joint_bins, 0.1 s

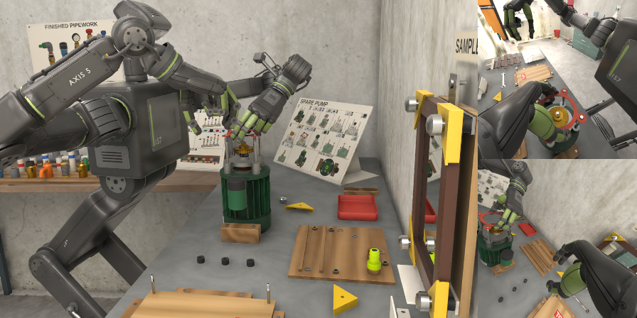R joints 118 84 -82 115 118 -74 6, 374 -283 344, 1 25 -97, 81 56 15, 43, tips 15 18 124, 24 75 125, 6 76 126, -10 40 66, -22 40 60. L joints 96 31 -81 97 138 -78 -11, 328 10 268, -57 3 -82, 0 100 4, 75, tips 14 -3 124, 24 -98 125, 6 -89 125, -10 -43 56, -22 -42 51. Torso joints 325. Base. Camera 724 -1033 487, -36 90 -25, 93 36 -5

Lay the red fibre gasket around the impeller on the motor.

127 129 127 129 128 129 127 113 128 128 128 128 128 128 128 128 128 128 128 128 128 128 128 128 128 126 129 128 129 127 159 128 128 128 128 128 128 128 128 128 128 128 128 128 128 128 130 128 128 128
